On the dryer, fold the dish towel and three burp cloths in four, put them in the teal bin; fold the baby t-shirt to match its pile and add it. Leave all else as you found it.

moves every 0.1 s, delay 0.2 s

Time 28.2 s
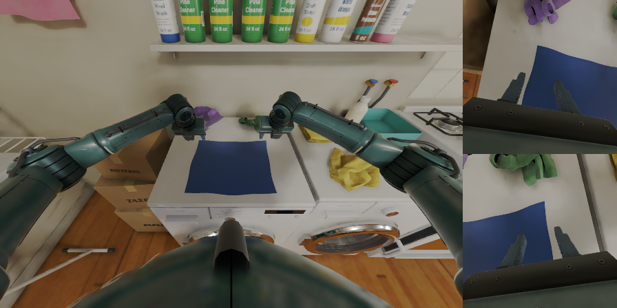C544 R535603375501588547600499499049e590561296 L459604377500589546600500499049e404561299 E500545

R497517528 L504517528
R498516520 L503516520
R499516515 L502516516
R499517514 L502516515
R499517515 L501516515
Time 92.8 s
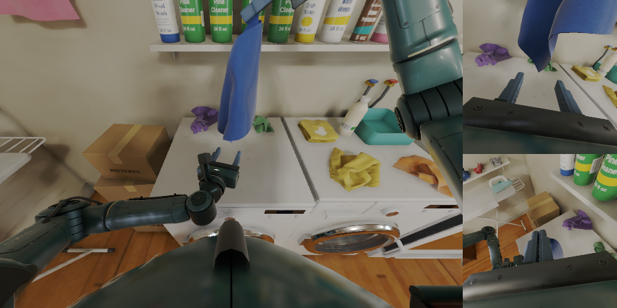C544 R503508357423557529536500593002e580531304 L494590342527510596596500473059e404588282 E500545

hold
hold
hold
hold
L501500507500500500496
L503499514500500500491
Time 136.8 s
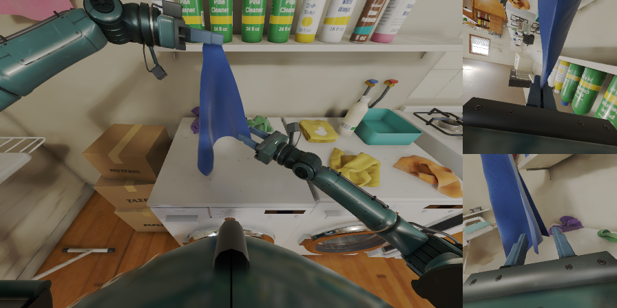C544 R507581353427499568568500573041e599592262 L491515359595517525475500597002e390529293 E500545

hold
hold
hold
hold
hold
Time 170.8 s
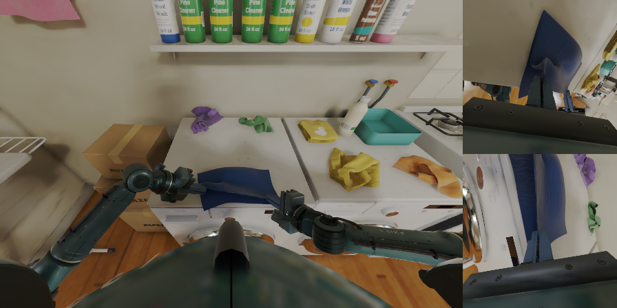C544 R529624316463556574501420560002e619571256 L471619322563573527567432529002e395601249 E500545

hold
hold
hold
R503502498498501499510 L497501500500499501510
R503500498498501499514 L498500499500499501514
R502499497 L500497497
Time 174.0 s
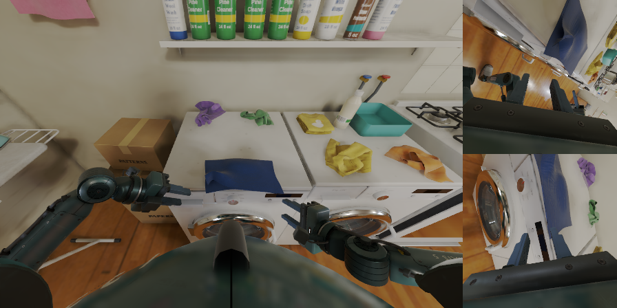C544 R538617303464557573501421562039e626559244 L459609310563573527567432528039e383593237 E500545

hold
hold
hold
hold
hold
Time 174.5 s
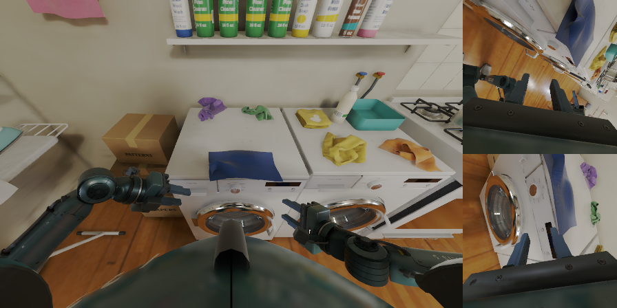C544 R538617303464557573501421562039e626559244 L459609310563573527567432529039e383593237 E500545

hold
R500501503501501500505 L497498500501502502506
R500501505503502499500 L493496500503504504507
R500502508504503499500 L490494500504506506500
R500503510504503498500 L488493500504507507500
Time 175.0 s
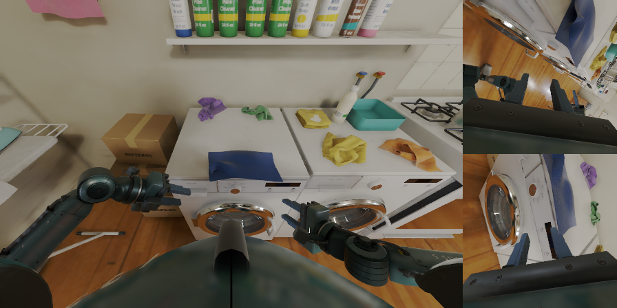C544 R538617303464557574501421562040e626560244 L459609310563573527567432528041e382592238 E500545

R501503512505504498500 L486491500505508508500
R501503513506504498500 L484491500506509509503
R501504514507505498500 L483490499506509510500
R500504514507505498500 L482489499506510510500
R500504515507506497500 L481488500507511511500
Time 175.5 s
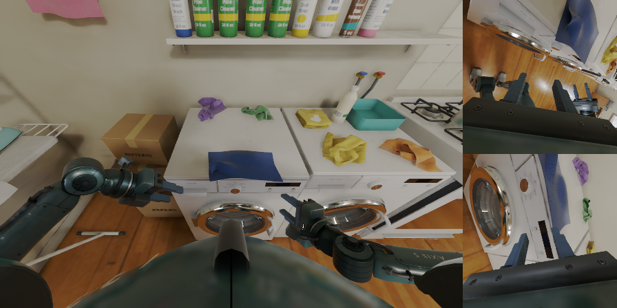C544 R538619309471551581502416554044e624566247 L452605310556579526579440512049e377586240 E500545

R501504515507506497497 L480488501508511511504
R501504515508506498500 L479488501508512512500
R501504516508506498500 L479487500507512512500
R501504516508506497500 L479487500507511512500
R501503516508505497500 L480488501507511511503
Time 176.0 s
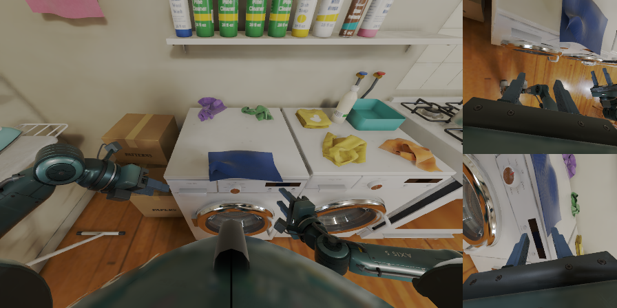C544 R538621316481541589503409542041e618575250 L442598310544586527590457488053e371576242 E500545

R501503515507505497500 L480488501507511511500
R501504514507505498500 L481488501507511511500
R500504513507505498500 L482489500506510510500
R500503512506505498500e489510508 L484490500506509509503
R501502511505505498500 L485491501506508508500
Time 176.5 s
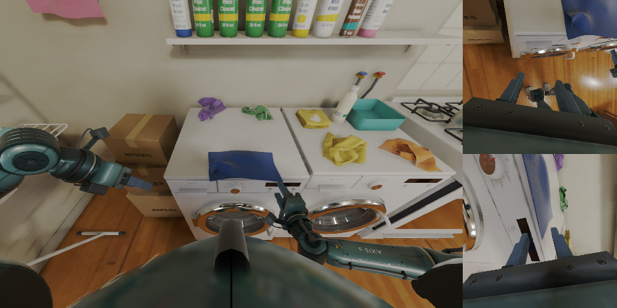C544 R539623324491530595502405530041e612583253 L432592311533590530592477467056e366565241 E500545

R501502510505504498500 L487492501505507508500
R500502508504503499500 L489493501504506507500
R500502506503502499500 L491494501503505505500
R500501503 L495497500
hold
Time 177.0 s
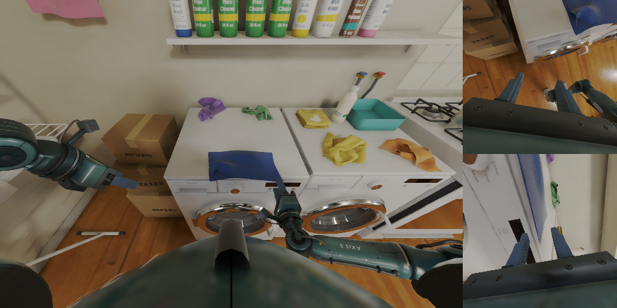C544 R539624330500519598501402519041e607588257 L424587311523591536587497451059e364560238 E500545

L500500500
hold
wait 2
R500501506500500500494
R499503512501500500489
R498503516
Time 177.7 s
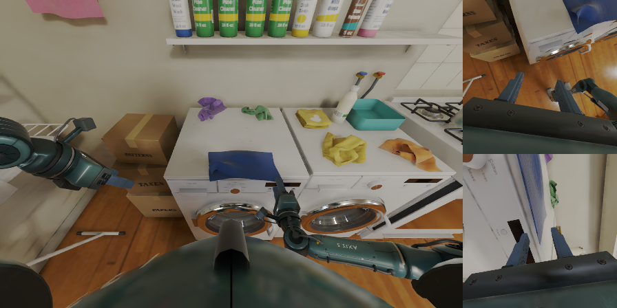C544 R539624331501518598500402518041e606588257 L422586311522591536586499449059e364560237 E500545

R498503515
R499501509
hold
hold
R500501500500500500497
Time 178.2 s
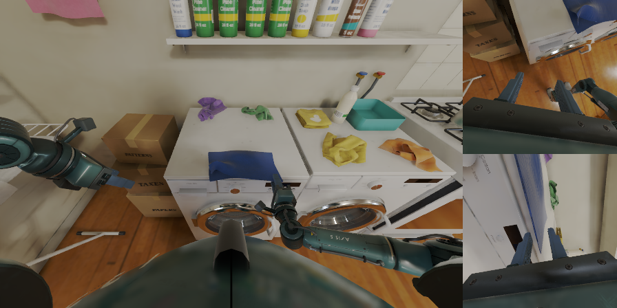C544 R538626337501517599500401517030e604589259 L422586311522591536586499449059e364560237 E500545

R500501502500500500497
R500501504
R500501505
R500501505499500500500
R500501505
R500500505500501500497
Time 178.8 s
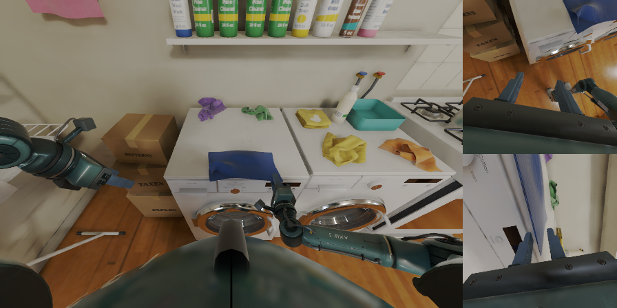C544 R538626339501517599500401517027e604589260 L422586311522591536586499449059e364560237 E500545

R500500504
R501501504500500500500
R501501503
R500500500
hold
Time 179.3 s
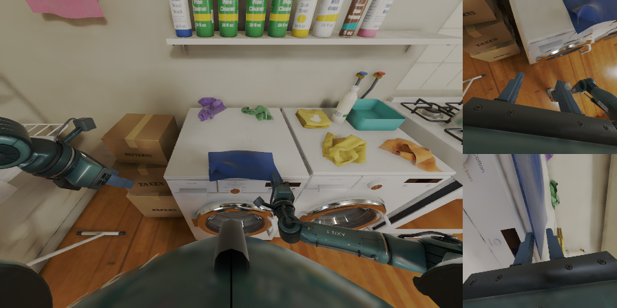C544 R538627341502517598500402517024e603590261 L422586311522591536586499449059e364560237 E500545

hold
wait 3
R500500500500500500476
R501500500
hold
hold
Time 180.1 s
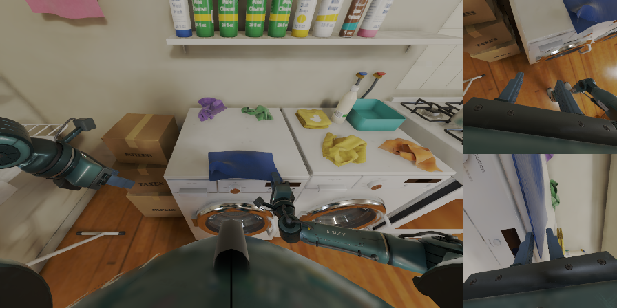C544 R538627341501517598500402517023e603590261 L422586311522591536586499449059e364560237 E500545

hold
hold
hold
hold
hold
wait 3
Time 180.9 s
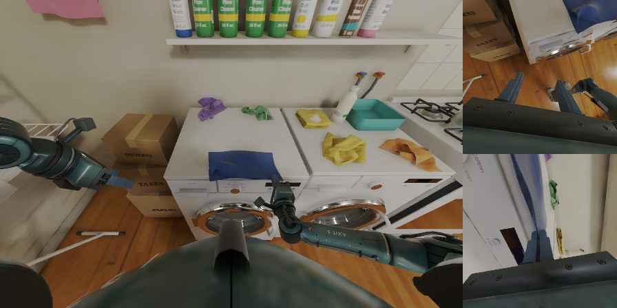C544 R539626341501517599500401517003e603589261 L422586311522591536586499449059e364560238 E500545

R499499501499500497500
R499496502499499494500
R498493502500498493500
R498490502501498492500
R497488501500498490500
R497488500499498489500
R497487500500497488500
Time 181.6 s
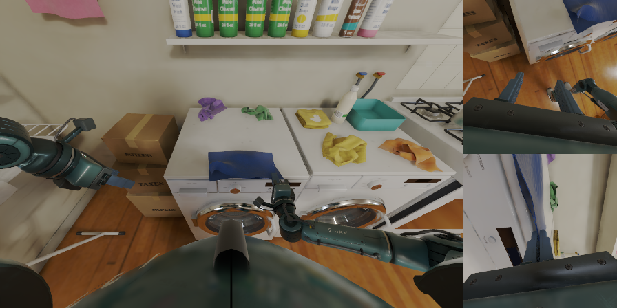C544 R538624341501517598492402517003e604588262 L422586311522591536586499449059e364560237 E500545

R497487501501497487500
R496486501500497486500
R495485501500497485500
R493485500500497485500
R491485500501497484500
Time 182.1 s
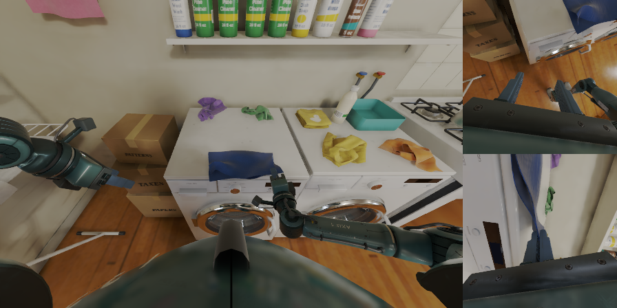C544 R537617342500517598471406517003e605586264 L422586311522591536586499449059e364560237 E500545

R490486499500496484500
R489485500500496483500e496493513
R489485500500496483500
R487486500501496482500
R486488500501496482500
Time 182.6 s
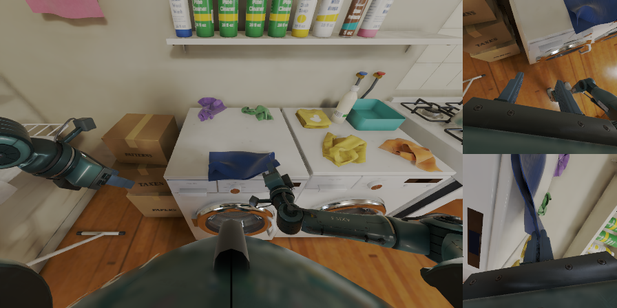C544 R532609342499518598442420514003e604583269 L422586311522591536586499449059e364560237 E500545

R485488500500497482500
R485489500500497482500
R484489500501496482500
R484491500501496482500
R483493500500496482500
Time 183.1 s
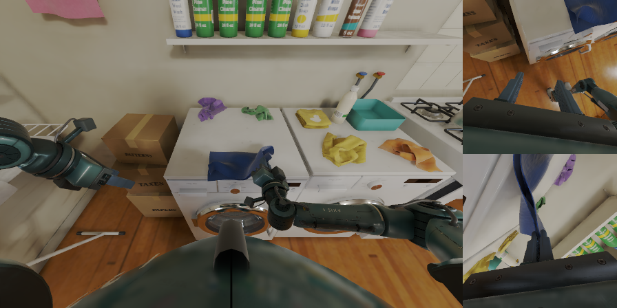C544 R524602342499518598418443509003e599582276 L422586311522591536586499449059e364560237 E500545

R483494500500496483500e486495516
R483495500501496483500e486495516
R484496500501497483500e485496514
R484497500500497484500e485496513
R484498500500497485500
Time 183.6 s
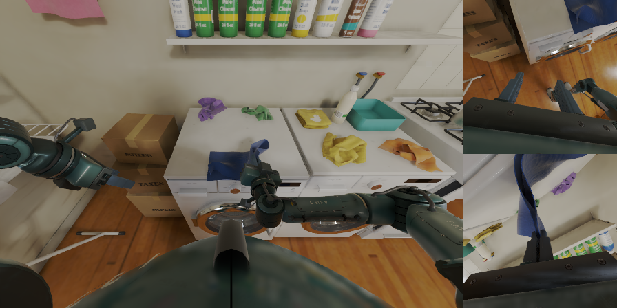C544 R516598342497517598404472502003e592579284 L422586311522591536586499449059e364560237 E500545

R485500500500497485500
R486501501501497486500
R487501500501497487500
R488501500500497488500
R489501500500497489500
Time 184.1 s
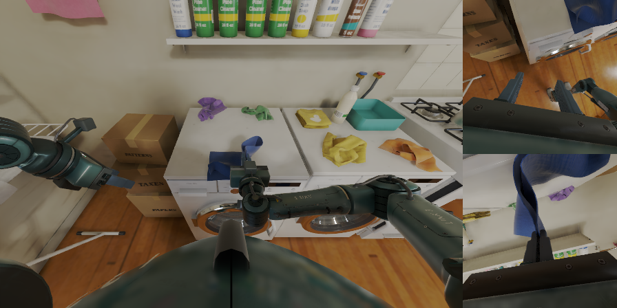C544 R508597342497517598400500497003e584578290 L422586311522591536586499449059e364560237 E500545

R490502500500497490500
R491502500501498491500
R492501500501499492500
R494500500500499493500
R496500500
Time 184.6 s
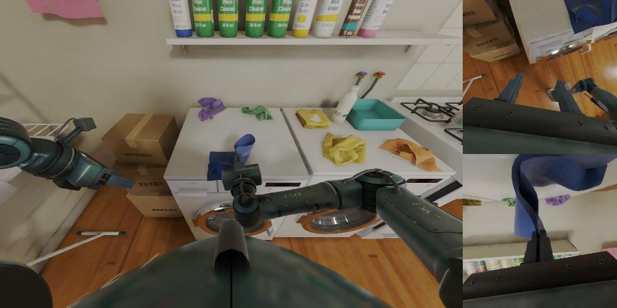C544 R502598342496517598402520493003e579577294 L422586311522591536586499449059e364560237 E500545

hold
R500501500
hold
hold
hold
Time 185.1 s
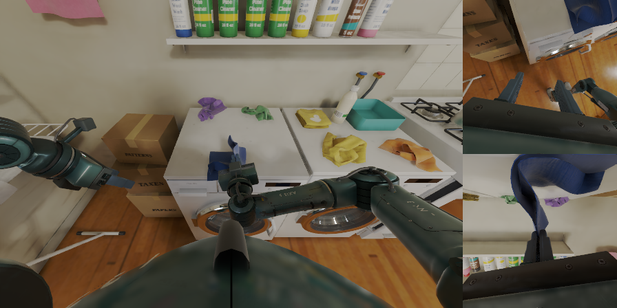C544 R500598342496518598404525492003e577576295 L422586311522591536586499449059e364560237 E500545

hold
hold
hold
hold
hold
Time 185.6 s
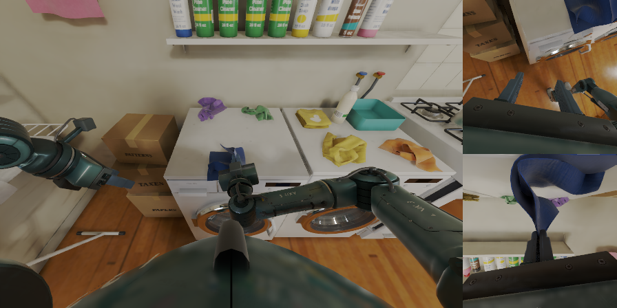C544 R500598342496518598404525492003e577576295 L422586311522591536586499449059e364560237 E500545

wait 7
R497501500501499497500
R495503500501498494500
R493504500501498491500
R491505500500498490500
R489505500500498488500
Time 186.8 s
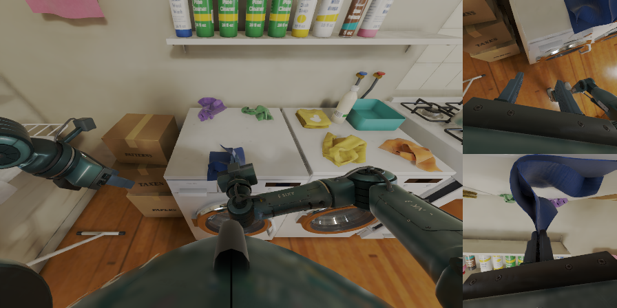C544 R499599342496517598405531490003e576576295 L422586311522591536586499449059e364560237 E500545

R488507500501497486500
R487507500501496485500
R487508500501496485500
R487510500501497484500
R489512500501497483500
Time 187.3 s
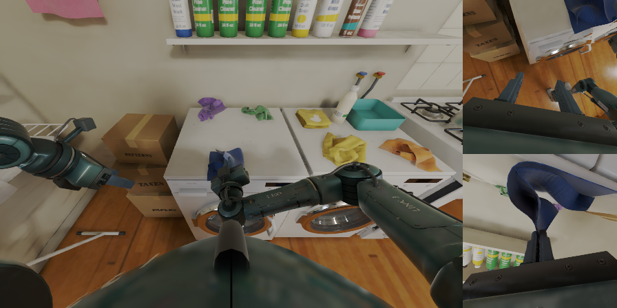C544 R493602342495517598416553486003e569575298 L422586311522591536586499449059e364560237 E500545

R490513500501496482500
R490514500501496482500
R489514500501496483500
R490514500501497483500
R493515500501497484500
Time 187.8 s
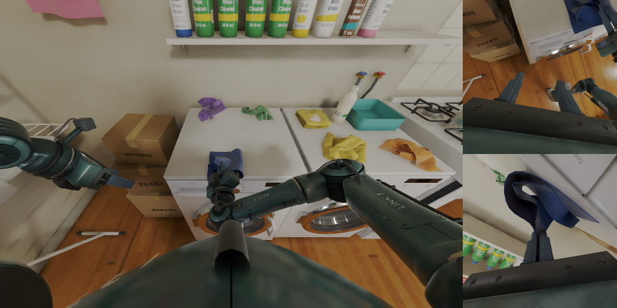C544 R487609342494517598438576483003e561574300 L422586311522591536586499449059e364560237 E500545

R495515500501496484500
R497515500501496485500
R497513500501497486500
R497512500500498487500e490498501
R497511500500498489500e490498501
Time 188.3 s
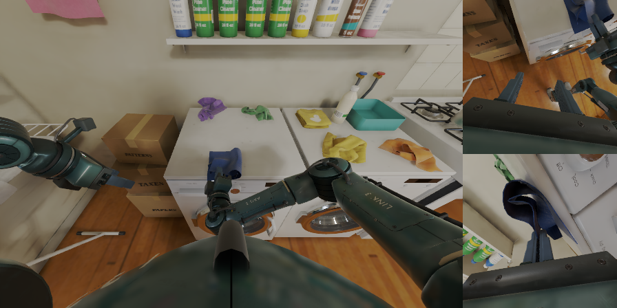C544 R483617342493516598463591482003e555574300 L422586311522591536586499449059e364560237 E500545

R498509500500498491500
R499507500500498493500
R499504499500499496500
R499502500
hold
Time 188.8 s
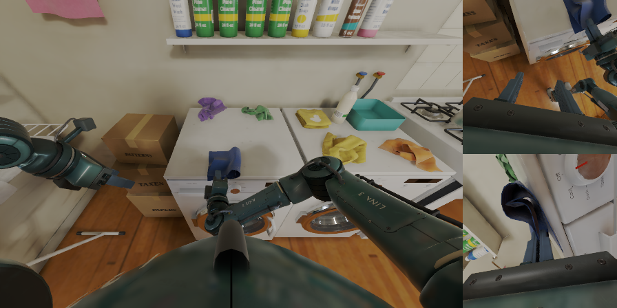C544 R482621342492517598480596482003e551573301 L422586311522591536586499449059e364560237 E500545

hold
hold
hold
hold
hold
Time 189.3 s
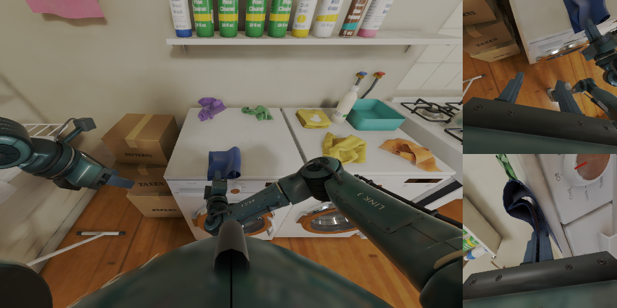C544 R482621342493517598480596482003e551574301 L422586311522591536586499449059e364560237 E500545

R498501501
R496502503
R495503504
R496503504500500500510
R497502503500500500506
R498500501500499500505
hold
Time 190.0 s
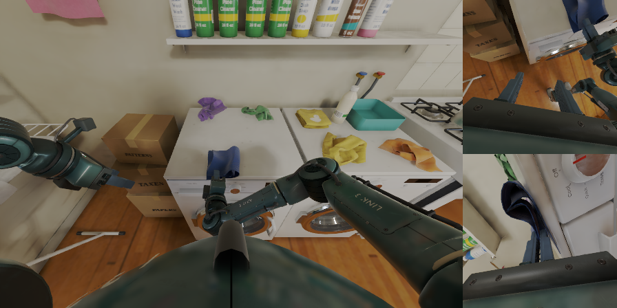C544 R481622344493517598480596482008e549574300 L422586311522591536586499449059e364560237 E500545

R500500500499500500500
hold
R500502499499500500508
hold
R500505498
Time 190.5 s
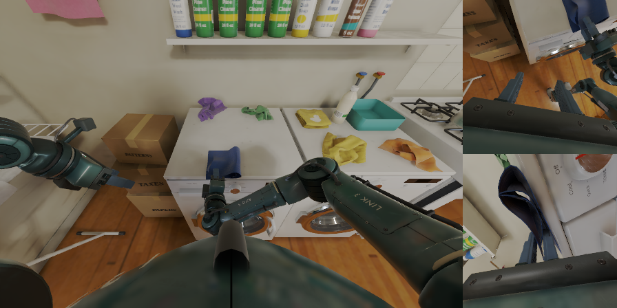C544 R480622344493517598480596482012e549574301 L422586311522591536586499449059e364560237 E500545

R500504490
R500503481
R500501476
R500499476
R500496477
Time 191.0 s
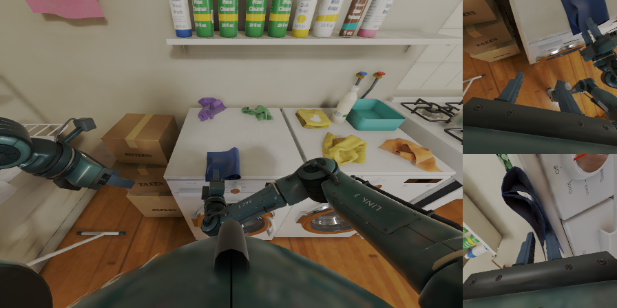C544 R480621341493516598480596482020e549574300 L422586311522591536586499449059e364560237 E500545

R500497479
R500498487
hold
hold
hold
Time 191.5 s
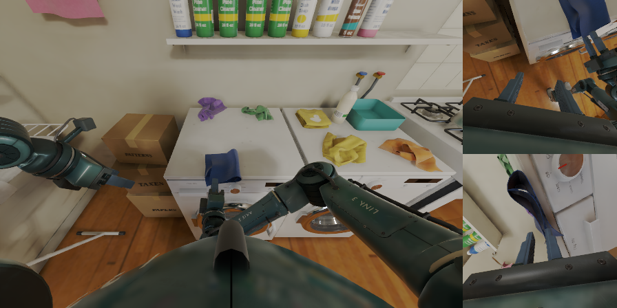C544 R480620330492517598480596481020e548577299 L422586311522591536586499449059e364560237 E500545

hold
R500500500500500502500
R501500500500501505503
R501500500500502507500
R501500500500502508500
R501500500500502509500
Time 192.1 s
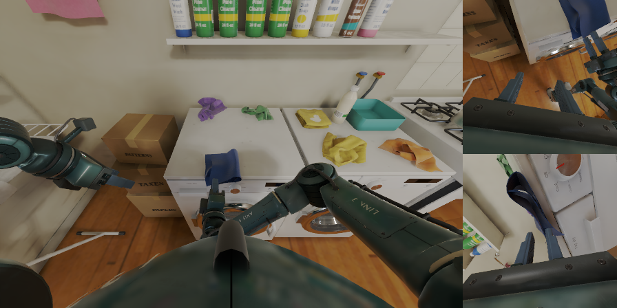C544 R480620330493517598476595482023e548577299 L422586311522591536586499449059e364560237 E500545

R501500499500502509500
R501500499500502510500
R501500500500502511504
R501500500499503512500
R502500500499503513506
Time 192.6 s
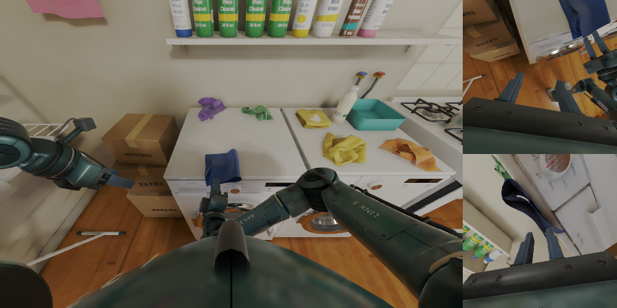C544 R481620330493516599459590483023e550580297 L422586311522591536586499449059e364560237 E500545

R502500499500503513500
R502500499500503514500
R501500499500503515500
R501500500500503515505
R502501500499504515500
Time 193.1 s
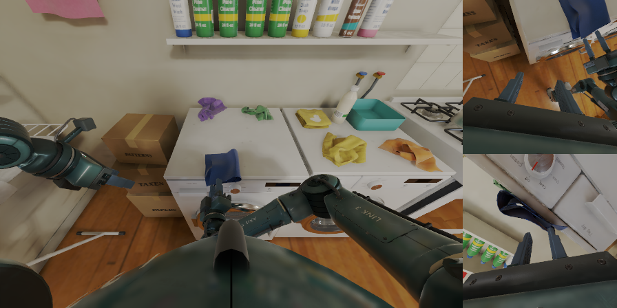C544 R482620329495515599438577485030e552583295 L422586311522591536586499449059e364560237 E500545

R502500500499504516500
R502500499500504517500
R502500499500504517505
R502501499500504517500
R502500499500504518503e503505496
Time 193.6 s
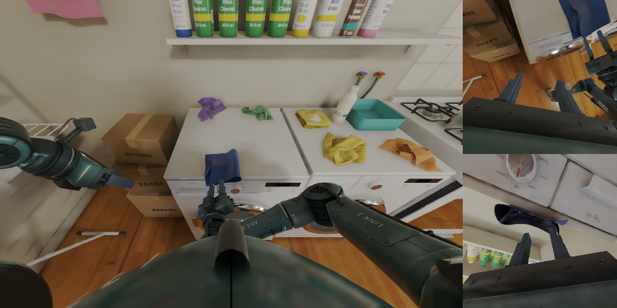C544 R483620329497514599417555490039e554587292 L422586311522591536586499449059e364560237 E500545

R502500499499504518500
R502500500499504518503
R502500500500504519500
R503501499500504519503
R502500499500504519500
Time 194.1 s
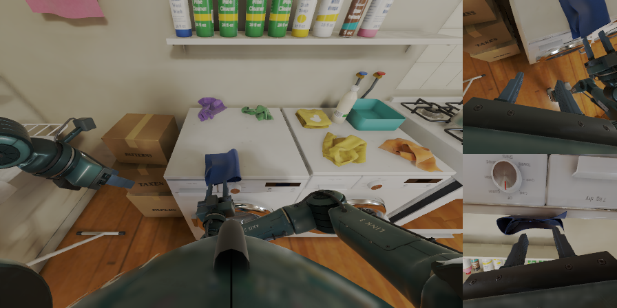C544 R484620329500515599403525496046e555591289 L422586311522591536586499449059e364560237 E500545

R502500499499504519500
R502500500499504519500
R502501500500503519504
R502501501501503519500
R502501502500503519500
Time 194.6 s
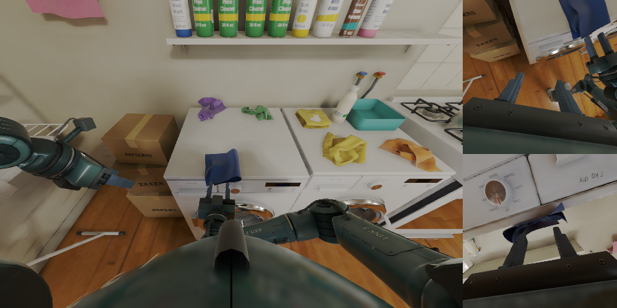C544 R485620328501516599401489503053e557595285 L422586311522591536586499449059e364560237 E500545

R501500502500503519500
R501501501500503519504e502503496
R502501501501503518500
R502501502501503518500
R502501502500503518500
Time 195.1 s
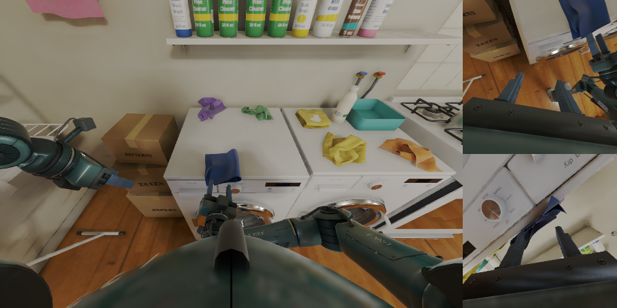C544 R486621329501515599411456508057e559598281 L422586311522591536586499449059e364560237 E500545

R502501502500503518504
R502500502500502518500
R501500501500502517500
R501500501501503517500
R501501501501503516503
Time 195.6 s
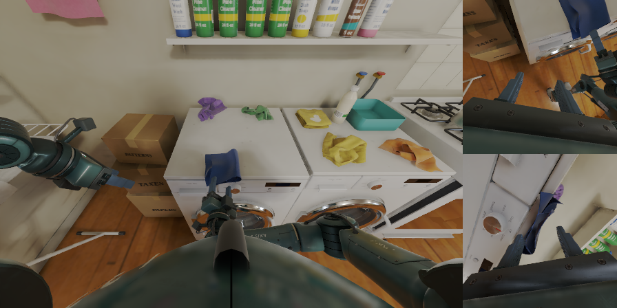C544 R487621330501515599428431511061e561600278 L422586311522591536586499449059e364560237 E500545

R501501501500502516500
R502501502500502516500e503501497
R502501502500502515500
R502501501500502514500
R501500501500502513500
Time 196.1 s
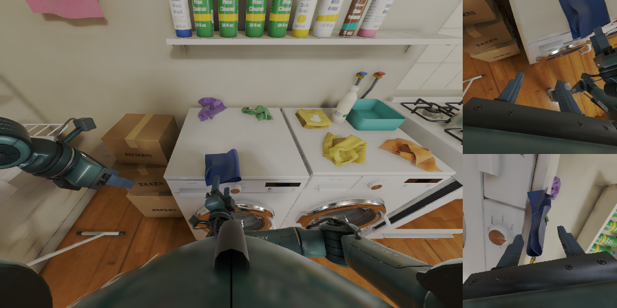C544 R487622331501514599455411513064e561602275 L422586311522591536586499449059e364560237 E500545

R501500501500502513504
R501501501500502512500
R501501501501502511500
R501500501501502511500
R501500501500501510500
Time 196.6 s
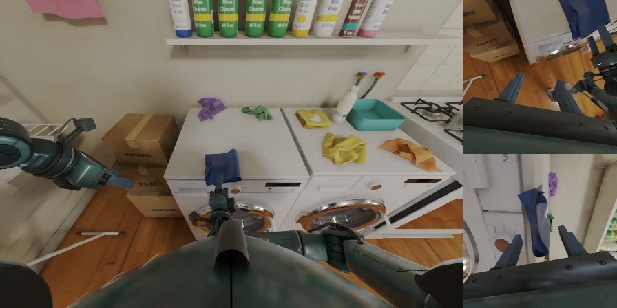C544 R488622331501514599478403514068e562604272 L422586311522591536586499449059e364560237 E500545

R501500501500501509500
R501500501500501508503
R500500500500501507500
R500500500500501506500
R500500500500501504500
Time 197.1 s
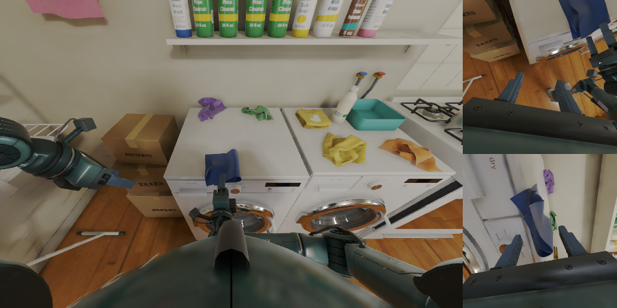C544 R489622332501514599495401514071e563605270 L422586311522591536586499449059e364560237 E500545

hold
hold
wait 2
R499502505500500500497e499498505
R499503509500500500495
R499503511
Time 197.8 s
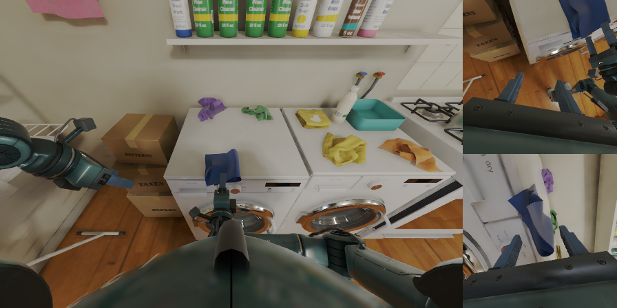C544 R489622332501514599500401514071e562605269 L422586311522591536586499449059e364560237 E500545

R499503510
R498503510
R499503511500500500496
R499503511
R499503510
